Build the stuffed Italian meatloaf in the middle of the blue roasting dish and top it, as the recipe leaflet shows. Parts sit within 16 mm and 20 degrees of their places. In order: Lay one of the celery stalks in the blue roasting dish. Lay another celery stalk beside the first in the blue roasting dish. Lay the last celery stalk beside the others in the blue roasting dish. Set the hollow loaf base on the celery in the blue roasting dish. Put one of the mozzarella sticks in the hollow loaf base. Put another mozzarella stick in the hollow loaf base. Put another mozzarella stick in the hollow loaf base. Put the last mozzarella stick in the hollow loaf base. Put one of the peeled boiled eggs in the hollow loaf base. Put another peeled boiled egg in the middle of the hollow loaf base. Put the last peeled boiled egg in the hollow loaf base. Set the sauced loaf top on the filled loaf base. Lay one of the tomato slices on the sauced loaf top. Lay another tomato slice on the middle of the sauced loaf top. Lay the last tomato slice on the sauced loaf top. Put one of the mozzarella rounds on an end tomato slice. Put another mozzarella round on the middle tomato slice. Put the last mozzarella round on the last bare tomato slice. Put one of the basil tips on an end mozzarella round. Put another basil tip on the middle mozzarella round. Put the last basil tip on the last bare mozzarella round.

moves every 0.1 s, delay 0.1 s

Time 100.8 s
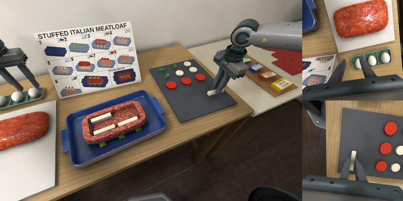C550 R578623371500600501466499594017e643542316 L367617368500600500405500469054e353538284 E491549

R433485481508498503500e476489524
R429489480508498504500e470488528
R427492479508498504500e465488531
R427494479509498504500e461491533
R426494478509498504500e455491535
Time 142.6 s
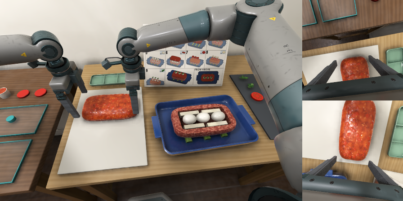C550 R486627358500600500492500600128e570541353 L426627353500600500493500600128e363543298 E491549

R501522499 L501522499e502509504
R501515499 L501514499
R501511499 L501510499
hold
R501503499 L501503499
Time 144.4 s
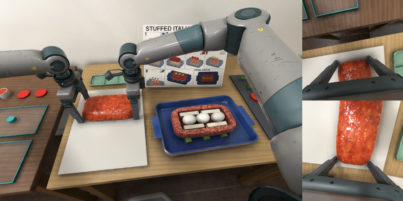C550 R486638357500600500492500600121e568548354 L427638352500600500492500600119e364548300 E491549

hold
R500500500500500501497 L501499500500500500497
hold
R501500499500500500497 L501499499500500500497
hold
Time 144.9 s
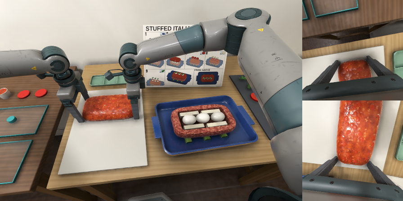C550 R486638358500600500492500600118e568548354 L427638353500600500492500600113e364548300 E491549

R500500499500500500497 L501499499500500500497
hold
R500500499500500500497 L502499499500500500497
hold
R500500499500500500497 L502499499500500500497
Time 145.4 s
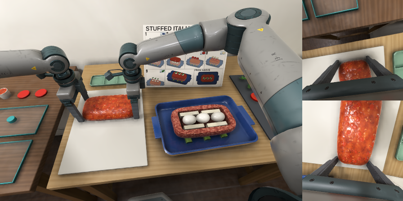C550 R486638357500600500492500600115e568548354 L426637352500600500492500600108e364548299 E491549

hold
R500500499500500501497 L502499499500500500497
hold
R501500499500500501497 L502499500500500500497
hold
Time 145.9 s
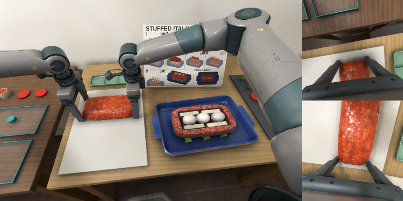C550 R486638357500600500492500600111e568548354 L426637352500600500492500600104e364548300 E491549

R501500499500500500497 L502499499500500500497
hold
R501500499500500500497 L502499499500500499497
L502499499500500499497
R500500499500500500497 L502499500500500500497
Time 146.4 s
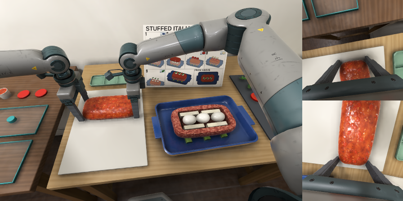C550 R486638357500600500492500600107e568548354 L426637352500600500492500600100e364548300 E491549

L502499499500500500497
R500500499500500500497 L502499499500500500497
L502499499500500500497
R500500499500500501497 L502499499500500500497
L502499500500500500497
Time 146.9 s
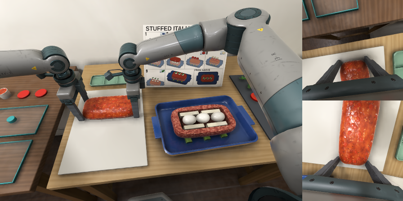C550 R486638357500600500492500600104e568548354 L426637352500600500492500600096e364548300 E491549

R501500499500500501497 L502499500500500499497
hold
R501500499500500500497
hold
R500500499500500500497
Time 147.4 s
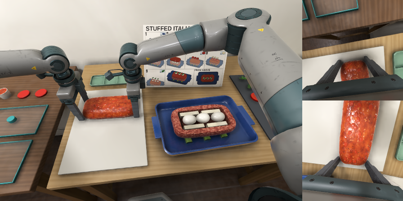C550 R486638357500600500492500600101e569548354 L426637353500600500492500600093e364548300 E491549

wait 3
R500500499500500500497
hold
hold
R500500499500500501505 L502499499500500500513
hold
hold
R501499500 L501499499
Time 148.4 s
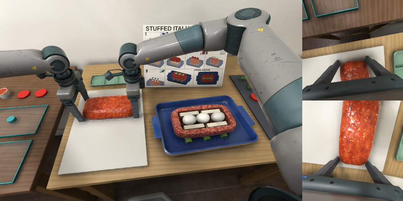C550 R486638357500600500492500600106e568548354 L427637353500600500492500600106e364548300 E491549

R502499500 L502499499
R503499500 L503499499
R504499500 L504499499500500500497
R504500500500500500497
L503500500500500500497
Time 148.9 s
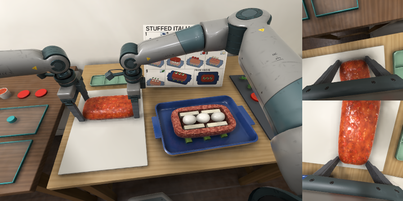C550 R487638358500600500492500600107e569548354 L427637352500600499492501600103e364548300 E491549

R502500499500500500497
L503500500500500500497
R501500499500500500497 L503499500501500500497
hold
R501500499500500500497 L503499499500501500497
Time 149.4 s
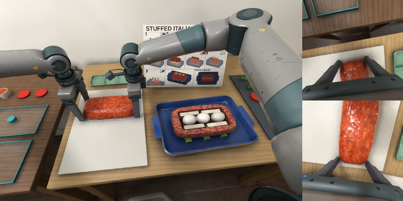C550 R487638358500600500492500600104e570548354 L427637353500600500492500600100e364548300 E491549

hold
R501500499500500500497 L503499499500501499497
hold
R501500499500500500497 L503500500500500499497
hold
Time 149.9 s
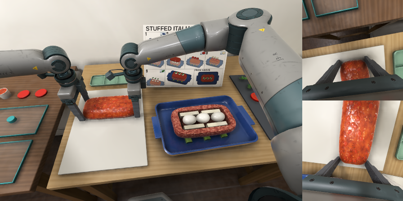C550 R487638358500600500492500600101e569548354 L427637352500600500493500600097e364548300 E491549

R500500499500500500497 L502499500500500500497
hold
R500500499500500501497 L503499499500500500497
hold
hold
hold
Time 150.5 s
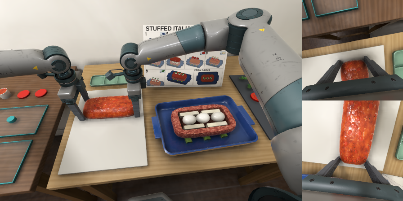C550 R487638358500600500492500600098e569548354 L427637353499600500492500600094e364548300 E491549

L503500499500500499497
hold
hold
R499500499500500500497 L503499499
R498499499 L504499499
hold
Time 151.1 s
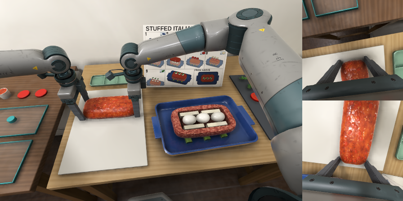C550 R487638358500600500492500600097e569548354 L427637353500600500492500600093e364548300 E491549

L505499499
hold
L505499500500500499497
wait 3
R498499499500500501497
hold
hold
L504499499
hold
L504499499500501499497
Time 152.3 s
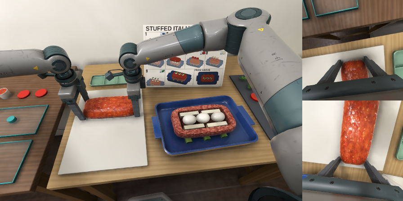C550 R487638358501600500492500600095e568548354 L427637353499600500492500600091e364548300 E491549

hold
hold
hold
hold
R499499499500500502497
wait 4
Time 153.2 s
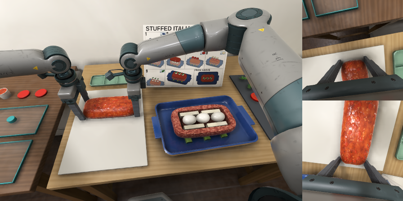C550 R487638358500600500492500600094e569548354 L427637352499600499492500600090e364548300 E491549

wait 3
L504498500
R499498499 L504497500
R499496499 L504496500
R499494499 L504494500501500499497
R499491499 L504491500
R499489499 L504489499
R498489498 L504489499
R499491498 L504490499
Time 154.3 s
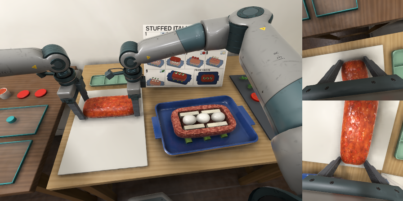C550 R487636357500600500492500600094e569547353 L428636352499600500492500600089e364548300 E491549

hold
R499495499
hold
R498496499500500501500
hold
hold
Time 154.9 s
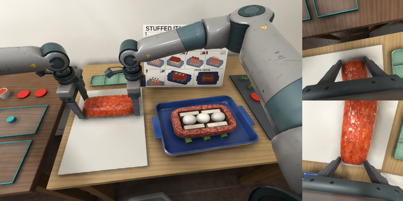C550 R487635357501600500492500600093e569546353 L428635352499600500492500600089e364547299 E491549

R499496498 L503495499
R499494498 L503494499
R499491499 L504491499
R499488499 L504488500
R499484499 L504484500
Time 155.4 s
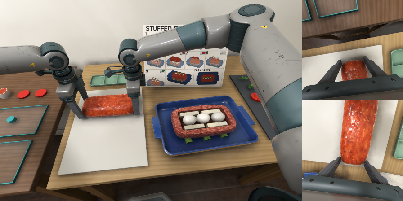C550 R487634357501600500492500600094e569546353 L428634352500600500492500600089e364547299 E491549

R499481499 L503480500
R499476499 L503476499
R499473499 L503473499
R499471498 L503471499
R499471498 L503471500e503486500
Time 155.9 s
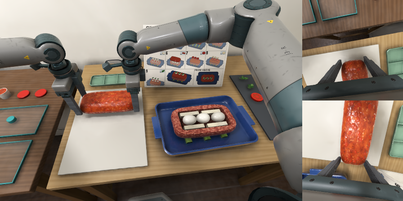C550 R487627357501600500492500600094e570542353 L428627352500600500492500600089e364544299 E491549

R499472499e500484497 L503473500e503485500
R499475499 L504475500
R499478499 L504478499
R499482499 L503481499
R498486499 L503486499
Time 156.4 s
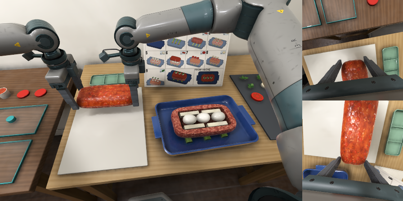C550 R487618357501600500492500600094e570536352 L428617352500600500492500600089e364538298 E491549

R499489499 L503489500
hold
hold
hold
hold
B499498501
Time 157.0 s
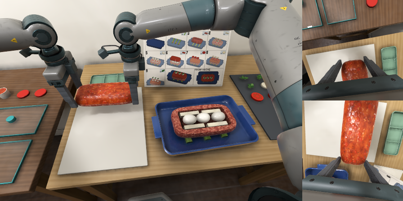C550 R487615357501600500492500600094e571534351 L427615352500600500492500600089e364536297 E491549

B497492501
B494483501
B491474502
B487465503
B484456503
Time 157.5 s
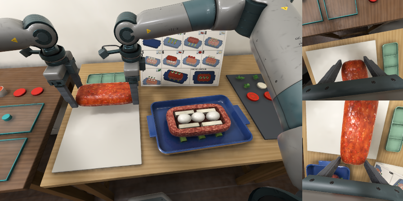C550 R488615357501600500492500600094e570534351 L428615352500600500492500600089e363536298 E491549

B482449504
B481444505
B479440505
R498497499 B477436505
B476433505
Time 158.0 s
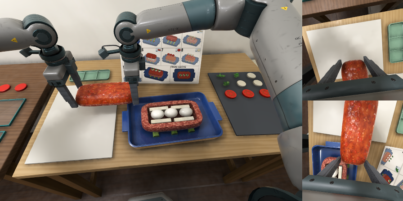C550 R488615357501600500492500600094e568534352 L428615352500600500492500600089e361536298 E491549

B476432505
B476433505
B477435505
L502497500500500499500 B478437505
B479441504
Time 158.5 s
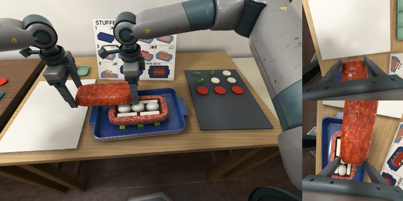C550 R487615357501600500492500600094e567534352 L427615352499600500492500600089e360536298 E491549

L503497499 B481447504
L503497499500500499497 B483454503
B486461503
B489469502
B492478502
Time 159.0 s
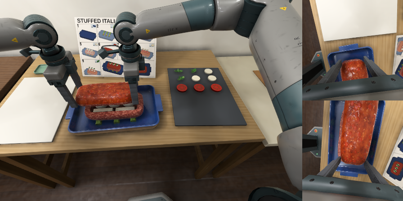C550 R487615357500600500492500600093e568534352 L427615353499600500492500600088e362536298 E491549

B495488501
hold
hold
hold
hold
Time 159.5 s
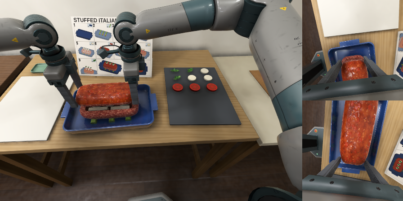C550 R487615357501600500492500600093e571534352 L427615352499600499492501600088e364536298 E491549

hold
R501497498 L505496498
R501499498 L505498499
R501501498 L505501499
R502504498 L506504499
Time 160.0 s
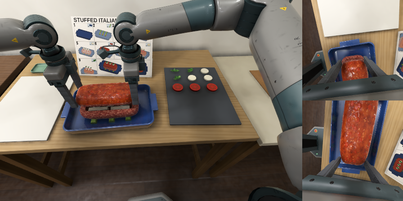C550 R487616357501600500492500600094e571534352 L428615352499600499492501600088e364536298 E491549

R503507498 L507508498
R503510498 L508510498
R503512498 L507512498
R502513498 L506513498
R501512498 L505512498
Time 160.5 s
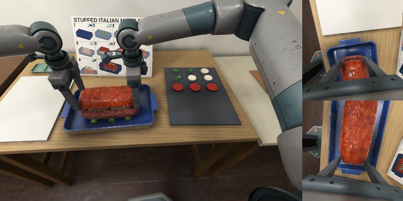C550 R489620357501600500492500600094e572537352 L429620352499600499492501600088e365538299 E491549

R500510499 L504510499
R499506499 L504506499
R499503499 L504503500
hold
R499501499500500501534 L503500500501501499540
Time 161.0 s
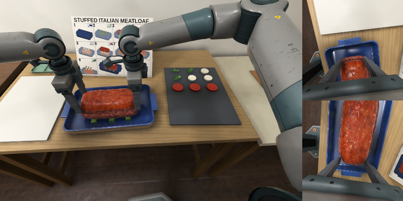C550 R489624357500600500492500600094e572539352 L429624352499600499492501600088e365541300 E491549

R501501499 L502500500
R503500500501501501500 L499499499
R505499500 L497498499501500500500
R505498499
R504498499500500500500 L498497499
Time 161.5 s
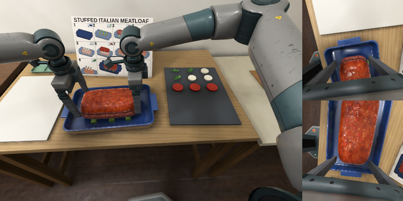C550 R489624357499600501493499600128e573540352 L429624352500600500493500600128e364541299 E491549

R503497499 L499497499
hold
L500498499
hold
hold
R501487499 L500487499
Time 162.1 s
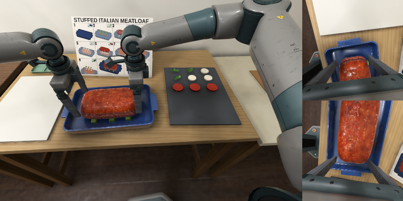C550 R490624357500600500493500600128e573539352 L428623352500600501493499600128e364541298 E491549

R502477500 L496477499499500500500
R514473508 L483472500
R530478517500500500460 L468475499e486491481
R545490527500500500460 L452483499e480495473
R555501534500500500460 L443490499
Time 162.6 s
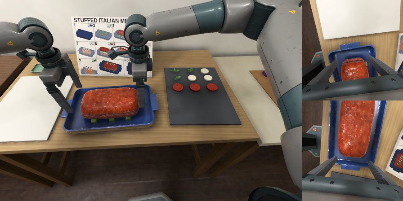C550 R495617360500600500493500600110e577536351 L422616352500600500493500600128e362538295 E491549

R560509537500500499474e545509491 L437495499
R562513538e544511490 L435498499
R562514538e542512489 L434501499
R562516538e541515488 L436504499
R562518538500500500500e537516488 L446508499
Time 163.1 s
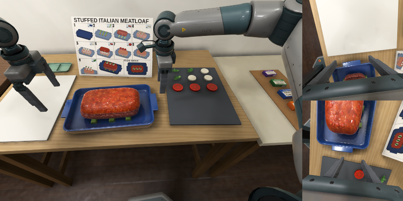C550 R518620375500600500492500600069e595539348 L397615352501600500493500600128e352539282 E491549

R560521536e532517489 L459511499
R549522530e523516492 L476509499
R537523521
R522516512
R511509505
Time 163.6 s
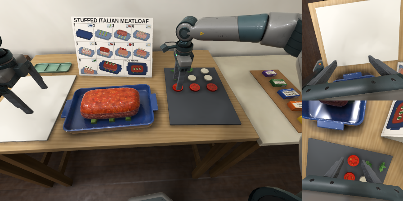C550 R537629388500600500492500600069e608545343 L384618352501600499493501600128e348542275 E491549

L500499499
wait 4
R500499499
R499498499 L502498499
hold
hold
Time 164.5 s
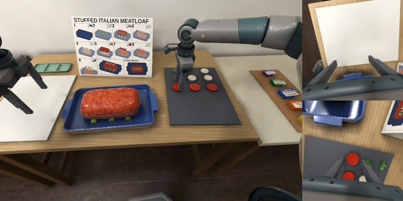C550 R539631389500600500492500600069e609546343 L384618352500600500493500600128e348542275 E491549

hold
hold
R501507499
R501514499500500500497
R502518499
R501516499
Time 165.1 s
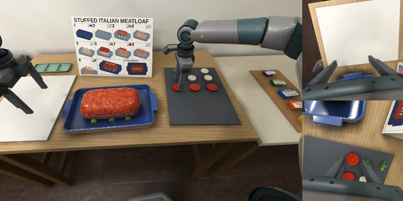C550 R539632389500600500492500600066e609547343 L384618352500600500493500600128e348542275 E491549

R501511499
hold
hold
R501499499500500500497
hold
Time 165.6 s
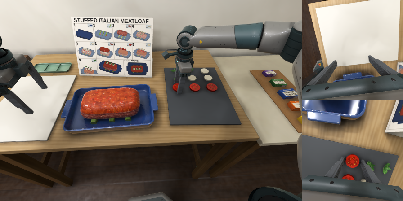C550 R539637389500600500492500600066e609550343 L384618352500600500493500600128e348542275 E491549

R501499499500500500497
hold
R500499499501500500497
hold
R500499499500500500497
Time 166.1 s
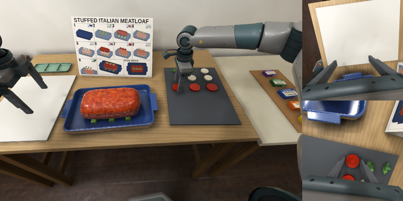C550 R539637389500600500492500600057e609550343 L384618352500600500493500600128e348542275 E491549

hold
R501499499500500500497
hold
R501499499
hold
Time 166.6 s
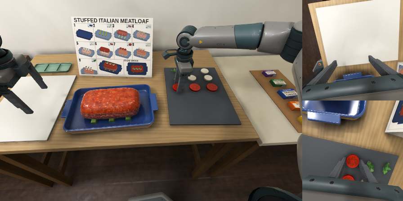C550 R539637389500600500492500600053e609550343 L384618352500600500493500600128e348542275 E491549

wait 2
R501497499
R501484499
R501471499
R500471499
R500481499
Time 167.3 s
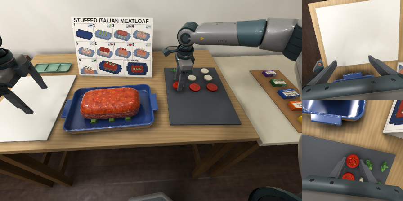C550 R539632389500600500492500600052e609548343 L384618352500600500493500600128e348542275 E491549

hold
hold
hold
hold
hold
R496487497
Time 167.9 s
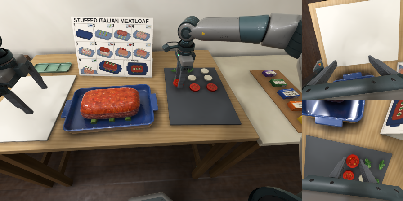C550 R539629389500600500492500600052e609546343 L384618352500600500493500600128e348542275 E491549

R488475494
R472466488e481479506
R456465482
R443470477
R436476475
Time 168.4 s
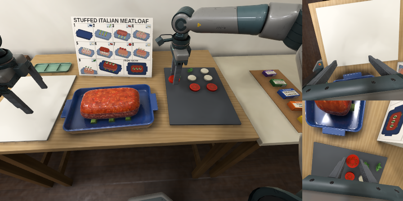C550 R529619385500600500493500600052e605540344 L384618352500600500493500600128e348542275 E491549

R433482474
R433485473
R432486473e444490512
R432486472e441490510
R432487473e440490507
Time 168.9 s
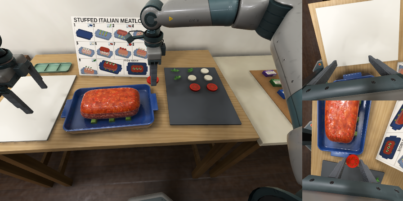C550 R503612375501600500493500600052e586535350 L384618352500600500493500600128e348542275 E491549

R432487472
R432487473
R432487473
R432487473
R432488472
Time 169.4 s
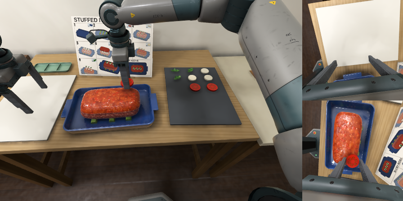C550 R476607365501600500493500600052e561531351 L384618352500600500493500600128e348542275 E491549

R432492473
R433498473
R442511476
R454523480
R471526488
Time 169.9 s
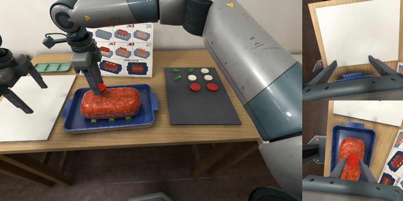C550 R450607355501600500493500600052e536531348 L384618352500600500493500600128e349542275 E491549

R486522493
hold
R500505498
hold
hold
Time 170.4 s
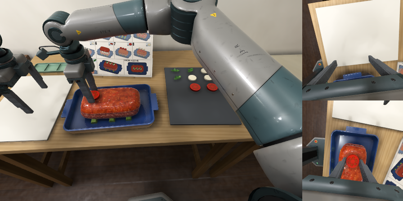C550 R444613353500600500492500600052e528536347 L384618352500600500493500600128e349542275 E491549

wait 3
R502499499
hold
R502499499
hold
hold
R502499499500500500512
hold
hold
